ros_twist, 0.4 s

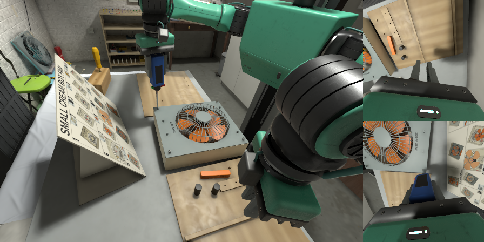R 616 -137 1037, 0 0 -100, 99 -10 0, 42. L 696 331 1016, 0 0 -100, 71 71 0, 18. Base. Camera 882 344 1302, -48 -57 -66, -81 59 8

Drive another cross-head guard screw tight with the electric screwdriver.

right_twist: {linear: {x: 0.053, y: 0.146, z: 0.038}, angular: {x: 0.00, y: 0.00, z: -0.03}}
right_gripper: {position: 0.032}
left_twist: {linear: {x: 0.000, y: 0.000, z: 0.000}, angular: {x: 0.00, y: 0.00, z: 0.00}}
left_gripper: {position: 0.018}
cmd_vel: {linear: {x: 0.000, y: 0.000}, angular: {z: 0.000}}
